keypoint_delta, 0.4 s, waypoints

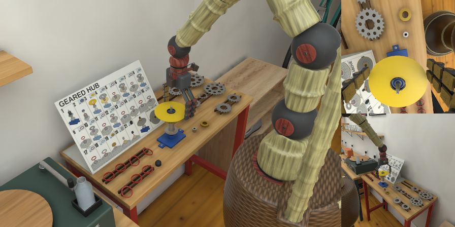R 23 777 1061, -2 100 2, 65 3 -76, 124. Base. Camera 919, 0 60 80, 100 1 0

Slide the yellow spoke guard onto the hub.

R501511499506500493492501508 B500500500
